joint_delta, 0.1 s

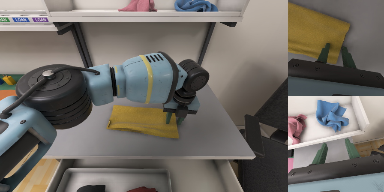R joints 156 25 -70 60 71 -94 32, 690 -231 575, 71 0 -71, 0 -100 0, 50. L joints 130 -11 -97 63 96 -88 71, 524 -116 139, 0 6 -100, -5 -100 -6, 35. Torso joints 258. Base. Head 0 42. Camera 242 0 523, 74 0 -67, 0 -100 0

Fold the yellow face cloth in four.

L498500499500499501500500 B500500500
